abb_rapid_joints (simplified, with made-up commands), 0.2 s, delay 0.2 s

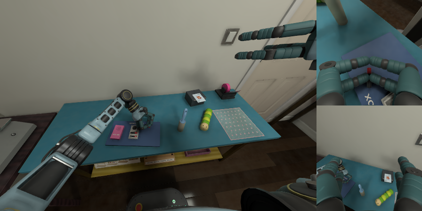R joints 25 69 42 136 -85 87 -65, 383 -292 476, 87 36 -33, 37 -93 -4, 112, tips 19 -66 131, 19 66 131, -19 66 131, -19 -66 131. L joints 52 9 -48 58 85 -97 -3, 467 -9 28, -45 -55 -71, -77 64 0, 0, tips 19 7 109, 19 -7 109, -19 -8 109, -19 8 109. Torso joints 545. Base. Camera 132 -12 558, 68 -9 -73, -13 -99 0
T_ROB_R: MoveAbsJ [25.1,68.5,42.1,135.9,-85.3,87.1,-64.6], v10, fine, tool0;
T_ROB_R: g_MoveTo 111.7;
T_ROB_R: Set_thumb [18.6,-65.9,131.2];
T_ROB_R: Set_index [18.6,65.7,131.2];
T_ROB_R: Set_middle [-18.6,65.7,131.2];
T_ROB_R: Set_ring [-18.6,-65.7,131.2];
T_ROB_L: MoveAbsJ [51.6,9.2,-48.0,57.8,85.3,-97.0,-3.1], v10, fine, tool0;
T_ROB_L: g_MoveTo 0.0;
T_ROB_L: Set_thumb [18.6,6.6,108.9];
T_ROB_L: Set_index [18.6,-6.7,109.2];
T_ROB_L: Set_middle [-18.6,-7.6,109.4];
T_ROB_L: Set_ring [-18.6,7.8,109.5];
Set_torso [544.6];
Set_base [0.0,0.0,0.0];

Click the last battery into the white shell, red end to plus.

T_ROB_L: MoveAbsJ [49.8,13.6,-45.7,67.6,86.6,-98.4,3.6], v200, fine, tool0;
T_ROB_L: Set_thumb [18.6,6.0,108.2];
T_ROB_L: Set_index [18.6,-5.7,108.2];
T_ROB_L: Set_middle [-18.6,-5.7,108.0];
T_ROB_L: Set_ring [-18.6,5.9,108.0];
